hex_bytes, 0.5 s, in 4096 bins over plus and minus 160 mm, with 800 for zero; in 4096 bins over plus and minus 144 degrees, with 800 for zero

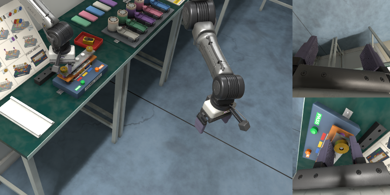R -229 911 919, 0 100 0, -99 0 -14, 36. L 318 810 623, 0 100 0, -88 0 -48, 94. Base. Camera 1022, 9 75 66, 99 -12 0

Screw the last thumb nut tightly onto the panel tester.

7FD7FC7FF80280147E9E6800800800800800800000800800800
